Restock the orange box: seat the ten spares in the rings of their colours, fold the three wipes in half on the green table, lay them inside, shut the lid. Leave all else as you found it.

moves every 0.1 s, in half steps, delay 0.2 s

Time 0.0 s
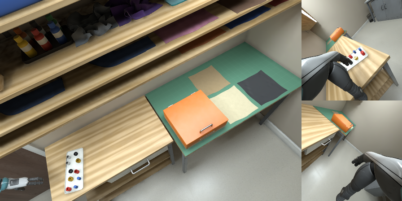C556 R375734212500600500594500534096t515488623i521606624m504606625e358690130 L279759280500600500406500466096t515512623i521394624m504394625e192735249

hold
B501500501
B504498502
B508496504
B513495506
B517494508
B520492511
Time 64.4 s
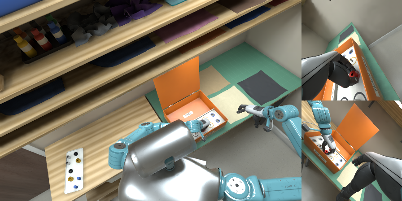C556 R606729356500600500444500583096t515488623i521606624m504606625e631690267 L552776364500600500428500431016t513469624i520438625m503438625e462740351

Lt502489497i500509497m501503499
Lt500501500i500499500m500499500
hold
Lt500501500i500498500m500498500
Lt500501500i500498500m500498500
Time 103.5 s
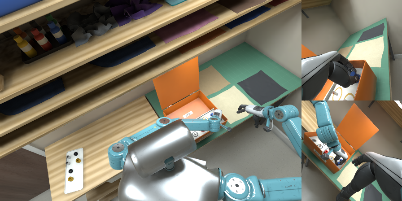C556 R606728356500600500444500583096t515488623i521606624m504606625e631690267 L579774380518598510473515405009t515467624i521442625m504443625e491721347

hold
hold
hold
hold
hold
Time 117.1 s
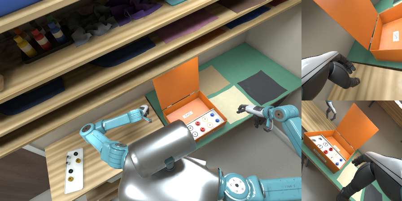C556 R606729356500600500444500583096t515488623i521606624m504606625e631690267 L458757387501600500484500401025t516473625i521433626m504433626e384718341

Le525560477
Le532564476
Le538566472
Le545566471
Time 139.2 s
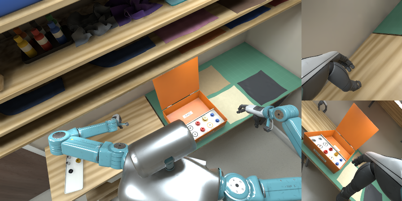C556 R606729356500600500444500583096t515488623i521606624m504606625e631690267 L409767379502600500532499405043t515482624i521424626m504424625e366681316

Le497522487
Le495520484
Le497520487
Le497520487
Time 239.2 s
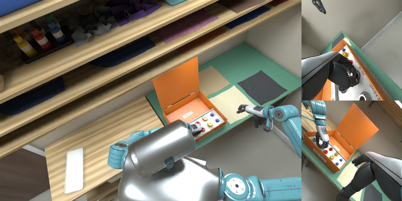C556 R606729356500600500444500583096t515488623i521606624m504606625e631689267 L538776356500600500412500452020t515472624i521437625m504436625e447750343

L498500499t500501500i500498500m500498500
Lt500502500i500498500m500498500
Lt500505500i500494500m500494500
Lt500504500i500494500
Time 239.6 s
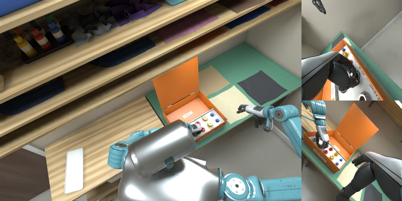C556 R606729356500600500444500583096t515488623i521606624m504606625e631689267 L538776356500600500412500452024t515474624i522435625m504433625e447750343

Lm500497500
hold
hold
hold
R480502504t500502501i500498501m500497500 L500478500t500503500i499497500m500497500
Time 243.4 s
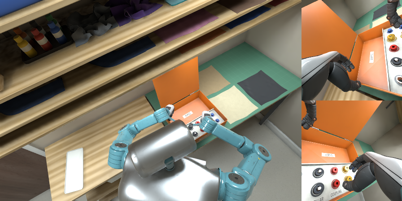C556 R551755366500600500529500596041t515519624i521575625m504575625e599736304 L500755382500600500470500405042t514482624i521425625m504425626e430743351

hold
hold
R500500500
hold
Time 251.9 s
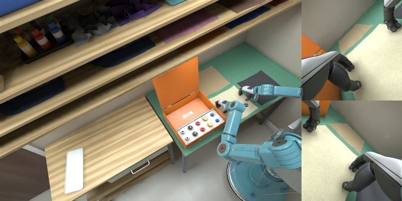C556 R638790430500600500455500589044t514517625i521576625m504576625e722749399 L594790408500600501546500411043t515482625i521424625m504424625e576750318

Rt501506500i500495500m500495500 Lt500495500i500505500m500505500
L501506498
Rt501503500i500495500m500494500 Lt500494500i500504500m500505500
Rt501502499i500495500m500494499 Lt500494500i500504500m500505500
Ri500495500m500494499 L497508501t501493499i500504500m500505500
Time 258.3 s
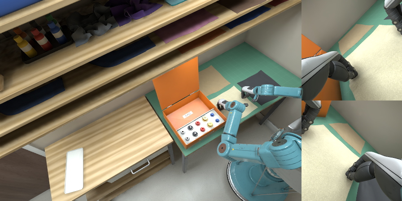C556 R638791430500600500454500589000t514546624i522548625m504545624e722749399 L594790408500600501546501411000t512452623i521454624m503452625e576751318

R500482500 L502482501
R501484498 L500484500
R500484500t501497501i499501500m500504501 L500484500
R500484500i499502501m500505501 L500484500t503505502i500496501m502498500
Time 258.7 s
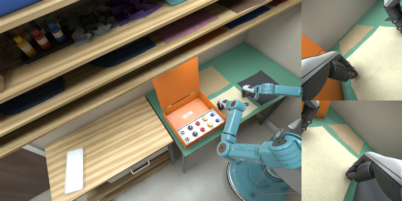C556 R639787430500600500455500589000t514546624i522548625m504545624e722749400 L594787408500600501546501411000t512452623i521454624m503451625e576750319

R500484500 L499484502t502505501i501495501m501498500
Rt501506498i499494498m500501500 L499490502i501497501
Rt501508497i499493497m500500499 L500496500t502495497i500504499m500502499
Rt501506498i500495498 Lt501498499i500502500m500501500
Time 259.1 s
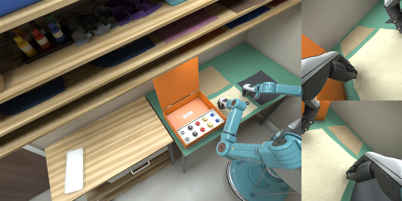C556 R639784430500600500455500589000t514543624i521551626m504548625e722748400 L594784408500600501546501411000t513456624i522449625m504449626e575750319

Rt501504498i500497499m500501500 L500500500
Rt501501499i501500500m500502501
Rt500499499i500501500m499503501 Lt500499500i500501500
Rt500500499i500501500 Lt501500500
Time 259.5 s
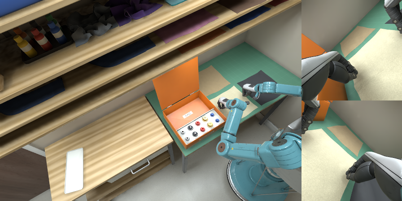C556 R639784430500600500455500589000t514543624i522550625m504548624e722748400 L594784408500600501546501411000t513456623i522449626m503449626e575750319

Rt500502499i500501500m500501501 Lm500500499
Rt501500500i501504501m500502501 Lt500503501i501497501m500497501
Rt500482503i502521504m500520504 Lt500521503i502480504m499483504
Rt500459502i504545503m500540504 Lt499542502i501456502m497462504
Rt501450498i501552498m501548499 Lt501550498i500452497m500454500
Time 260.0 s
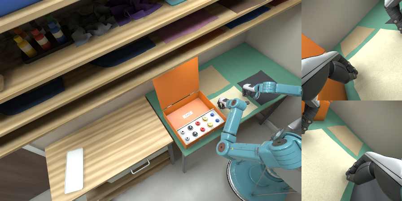C556 R639784430500600500455500589000t513541624i522549625m504551626e722748400 L594784408500600501546501411000t513457624i523450626m503449626e575750320

Rt502463496i499536496m501532497 Lt501537496m502467497
Ri497519495m501519496 Li498482495m502481496
Lt501507498m501490497
hold
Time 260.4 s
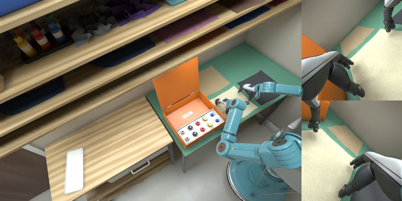C556 R639784430500600500455500589096t514490624i523602626m504601627e722748400 L594784408500600501546501411093t514509624i523402627m503401628e575750320

Lt501500500i499496499m501498499
Rt500501500i500502499
hold
hold
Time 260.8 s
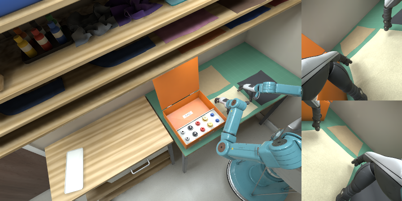C556 R639784430500600500455500589096t515487623i522604625m504607626e722748400 L594784408500600501546501411096t515513623i522397625m504394625e575750320

hold
hold
R500502500i500504499 L500504500
R498506499 L501508498
R498512499 L502512496
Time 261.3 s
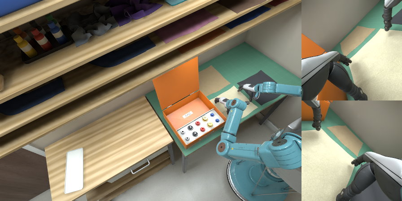C556 R639784430500600500455500589096t515488623i521602625m504607626e722748400 L594784408500600501546501411096t515512623i521394624m504394625e575750320

R498514499 L502514496
R500514500 L504514497
R500514500 L504514497
R500510500 L501510498
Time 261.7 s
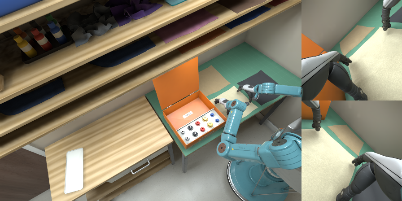C556 R638787430500600500455500589096t515488623i522606624m504607626e722749400 L594787407500600501546501411096t515512623i521394624m504394625e576750319

R498506499 L501508498
L500504500499500502500
R501502498
hold
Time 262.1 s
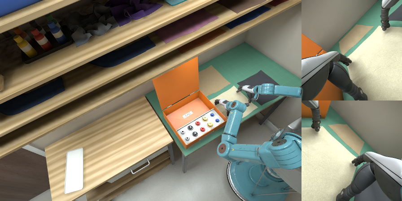C556 R638789430500600500455500589096t515488623i522606624m504607626e722749399 L595789407500600500546500411096t515512623i521394624m504394625e576751318

hold
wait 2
R500504500 L500504500
R500508500 L500506500
R500508500 L501508498
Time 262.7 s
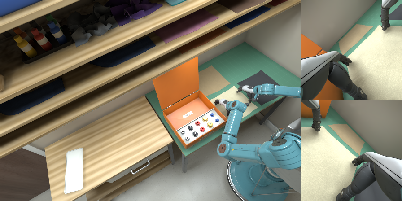C556 R638789430500600500455500589096t515488623i522606624m504607626e722749399 L595789407499600500546501411096t515512623i521394624m504394625e576751318

R500508500 L501508498
R500508500 L500508500
R500508500 L500508500
R500508500 L500508500
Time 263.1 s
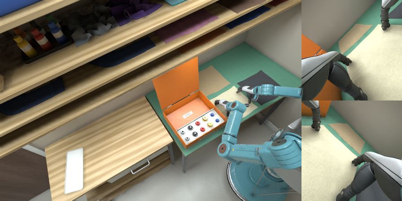C556 R638791430500600500455500589096t515488623i522606624m504607626e722750398 L595791407499600500546501411096t515512623i521394624m504394625e577751318

R499510502 L500510500m500499500
hold
R500508500
hold
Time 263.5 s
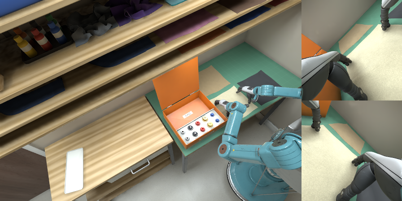C556 R638791430500600501455499589096t515488623i522606624m504606625e722750398 L595791407499600501546502411096t515513623i521394624m504394625e577751317

Rm500501500
Lm500498500
Lm500498501
R500508500 Lt501499500
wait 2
Rt501506502i500495501m501498500 Lt500494502i500505501m500499500
R502510501t500513502i500490501m501492500 Lt500487502i500510501m500506500
Rt500517502i500486501m500487501 Lt500483502i500514501m500511500
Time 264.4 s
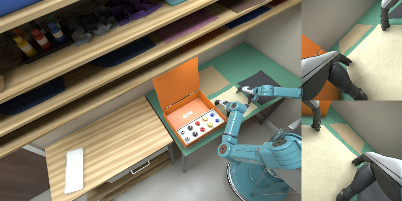C556 R638791430500600502455498589096t515488623i522606624m504606625e722750398 L595791407499600502546502411096t515512623i521394624m504395626e577751317

R500508500t500511501i500487500m500486501 Lt500489502i500512500m500512500
Rt500500501i500488500m500499501 Lt500501501i500511500m500506501
Rt501512502i499495501m500494501 Lt501488501i500505500
Rt502528500i499488500m501489501 Lt501471500i499512501m500508501
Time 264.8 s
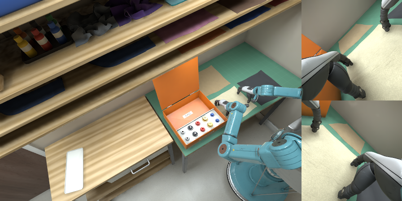C556 R638791430500600501455499589085t515497624i521591625m504602625e722750398 L595791407499600501546501411085t515504624i521409626m504399625e577751318

R503510499t503542495i499480498m501484500 Lt502457496i499519499m501514500
Rt503540494i500480498m500485500 L498510499498500499500t503459495i499519498m501515500
R499510506t503537491i500483496m500484499 L496510503t503462491i500519496m500515499
R500508504t502524491i500483495m500480497 Lt503472489i500518494m500520497
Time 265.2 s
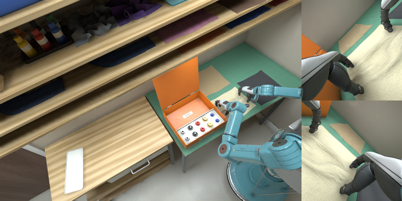C556 R638790429500600500454500589060t514510626i521576625m504594625e722750398 L595790406500600500546501411062t514491626i521422626m504406626e577751318

R504506497t500506498i500490498m500484499 L499506497t500492496i500511497m500516498
Rt499493503i500499501m500489500 Lt499506503i500502500m500511499
Rt499490505i500500502 Lt499510505i500500502m500503501
Rt499491504i500501502 Lt499510505i500499502
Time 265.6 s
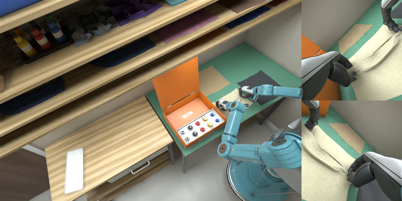C556 R638791430500600501455499589006t517544618i521559622m504572623e722750398 L595791407500600501546501411006t517456618i520440622m504428623e577751318

Rt499493503
Rt499497501m500498500 Lm500501501
Rt499497501m500499501 Lt500503501
hold
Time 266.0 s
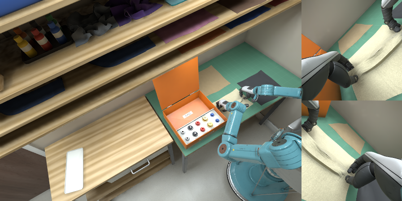C556 R638791430500600500455499589015t516535623i521559624m504570624e722750398 L595791407500600501546501411015t516465623i520441624m504429624e577751318

hold
Rt500497501 Lt499504501i501499501
Rt500501500i500499500m500498500 Lt500499500i500501500m500502500
R501506498t501509498i500495499m500496499 Lt500492497i500506498m500505499
Rt502516494i500490497m500493498 L501506498t501483494i500511496m500508498
Rt502517494i500488496m500493498 Lt501484494i500511496
Rt501513495m500494498
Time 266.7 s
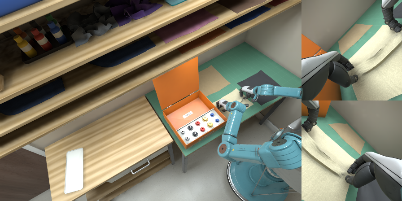C556 R638791430500600500455500589008t516539622i521557624m504567625e722750398 L595791407500600501546501411009t516461622i521443623m505431624e577751318

Ri499489496 Lt502489496i499510497m500503500
Rt501511496i499488496 L500506500t502489496
Rt501512495m500497499 Lt502488495i499511496m500504499
Ri499487495m500496499 Lt502487495i499512496m500505499
Rt502512495
Ri499487495m500497500 Lt502486495
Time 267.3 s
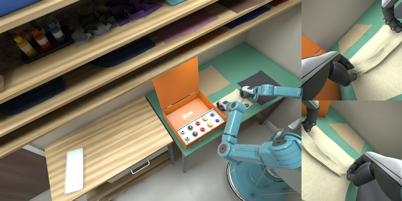C556 R638791430500600500455500589000t515544621i521556624m504561623e722750398 L595791407500600501546501411002t515458621i521444624m504437624e577751318

Li499513495
Rt502512495m500497499 Lt502485494m500505498
Rt502512495i499486494m500497499
hold
Rt503512495 Lt503485494
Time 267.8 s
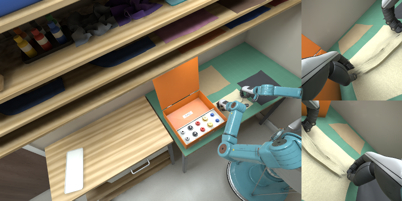C556 R638791430500600500455500589000t515545621i521555625m504559623e722750398 L595791407500600501546501411002t515458622i521445624m504438624e577751318

Rm500498500
R503504499 L499506497
R503502499t503513495i500485494 L499504497t503485494i499514495
R502498501 L501500498m500504499
R502496501m500498499 L501498498
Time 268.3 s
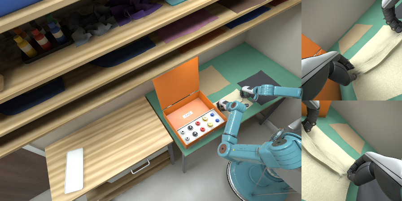C556 R638790430500600500454500589000t514546621i520556625m504557623e722750398 L595790407500600501546501411001t514458622i521445625m504439623e577751318

R500490500i500487495 L501494498t503484494m500504499
R500484500t504511496 L500486500i498515494
R500480500 L499480502m500504499
R500480500t504511495i499487494m500497499 L499480502t504483493m500505498
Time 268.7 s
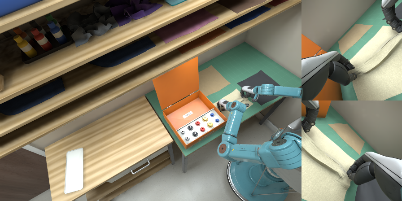C556 R638789430500600500455500589000t513548620i521552625m504556623e722750399 L595789407500600500546500411000t514457622i521445625m504440624e577751318

R500480500t504511495i499486494 L500480500t504483493i500516493
R500486500t502494504i500497501m500500503 L500484500
Ri499499501m500499502 L500492500
Rt502496503m500498501
